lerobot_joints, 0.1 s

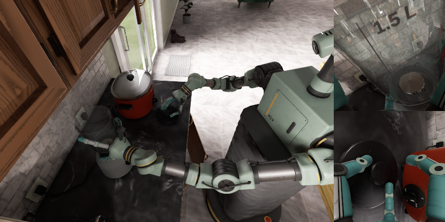R joints -4 43 15 121 -146 74 -145, 492 -385 969, 78 24 -57, 53 -74 41, 71, tips 0 -44 146, 38 21 146, -38 22 146. L joints 68 -11 -30 34 -102 20 -147, 823 -128 1166, 76 -64 0, -64 -76 11, 142, tips 0 106 129, 91 -53 132, -91 -53 132. Torso joints 433. Camera 601 347 1781, -10 -66 -74, -98 21 -6
{"right_j1.pos": -4.3, "right_j2.pos": 43.3, "right_j3.pos": 14.9, "right_j4.pos": 121.2, "right_j5.pos": -146.4, "right_j6.pos": 73.7, "right_j7.pos": -145.1, "right_grip.pos": 50, "right_thumb_x.pos": 0.0, "right_thumb_y.pos": -43.6, "right_thumb_z.pos": 146.3, "right_index_x.pos": 37.6, "right_index_y.pos": 21.4, "right_index_z.pos": 146.3, "right_middle_x.pos": -37.7, "right_middle_y.pos": 21.7, "right_middle_z.pos": 146.4, "left_j1.pos": 68.4, "left_j2.pos": -10.6, "left_j3.pos": -29.9, "left_j4.pos": 33.5, "left_j5.pos": -101.7, "left_j6.pos": 19.8, "left_j7.pos": -146.7, "left_grip.pos": 100, "left_thumb_x.pos": 0.0, "left_thumb_y.pos": 106.0, "left_thumb_z.pos": 129.0, "left_index_x.pos": 91.4, "left_index_y.pos": -52.9, "left_index_z.pos": 131.6, "left_middle_x.pos": -91.4, "left_middle_y.pos": -52.9, "left_middle_z.pos": 131.6, "t1.pos": 432.8}

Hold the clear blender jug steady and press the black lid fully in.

{"right_j1.pos": -4.0, "right_j2.pos": 43.2, "right_j3.pos": 14.5, "right_j4.pos": 120.9, "right_j5.pos": -146.6, "right_j6.pos": 73.6, "right_j7.pos": -145.0, "right_grip.pos": 50, "right_thumb_x.pos": 0.0, "right_thumb_y.pos": -43.9, "right_thumb_z.pos": 146.4, "right_index_x.pos": 38.0, "right_index_y.pos": 21.5, "right_index_z.pos": 146.3, "right_middle_x.pos": -38.0, "right_middle_y.pos": 21.7, "right_middle_z.pos": 146.4, "left_j1.pos": 68.4, "left_j2.pos": -10.6, "left_j3.pos": -29.9, "left_j4.pos": 33.5, "left_j5.pos": -101.7, "left_j6.pos": 19.8, "left_j7.pos": -146.8, "left_grip.pos": 100, "left_thumb_x.pos": 0.0, "left_thumb_y.pos": 106.0, "left_thumb_z.pos": 129.0, "left_index_x.pos": 92.5, "left_index_y.pos": -53.4, "left_index_z.pos": 130.5, "left_middle_x.pos": -92.5, "left_middle_y.pos": -53.4, "left_middle_z.pos": 130.5, "t1.pos": 432.8}
